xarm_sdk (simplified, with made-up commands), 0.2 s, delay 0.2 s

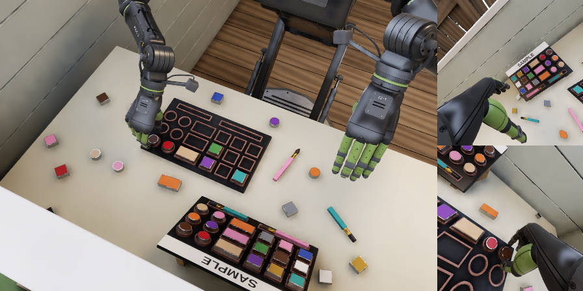R 557 -203 33, 1 0 -100, 100 2 1, 22, tips 15 21 125, 15 71 125, 7 44 73, -10 40 65, -22 39 59. L 529 262 293, 0 0 -100, -100 0 0, 96, tips 15 12 123, 21 -106 124, 4 -106 125, -13 -107 122, -28 -104 102. Base. Camera 1008 226 965, -47 -24 -85, -45 89 0
right.set_servo_cartesian([556.7, -202.7, 32.7, 179.7, 0.0, 90.9])
right.set_gripper_position(192)
right.move_thumb(14.6, 21.0, 124.9)
right.move_index(15.0, 71.3, 124.9)
right.move_middle(6.7, 43.9, 73.2)
right.move_ring(-10.1, 40.3, 64.8)
right.move_little(-21.6, 39.3, 59.0)
left.set_servo_cartesian([529.0, 262.1, 292.6, 179.9, 0.0, -90.0])
left.set_gripper_position(850)
left.move_thumb(15.0, 12.0, 123.1)
left.move_index(21.1, -105.6, 124.2)
left.move_middle(4.0, -106.2, 125.3)
left.move_ring(-12.6, -106.9, 121.5)
left.move_little(-28.2, -104.4, 102.2)
base.move(0.0, 0.0, 0.0)

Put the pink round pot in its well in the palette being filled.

right.set_servo_cartesian([570.5, -208.8, 62.3, 179.6, 0.0, 91.0])
right.set_gripper_position(216)
right.move_thumb(14.4, 19.2, 124.8)
right.move_index(14.9, 73.4, 125.9)
right.move_middle(5.7, 43.9, 74.2)
right.move_ring(-10.1, 40.3, 65.8)
right.move_little(-21.0, 39.7, 58.3)
left.set_servo_cartesian([528.9, 262.2, 292.7, 179.9, -0.1, -90.0])
base.move(0.1, 0.1, 0.0)
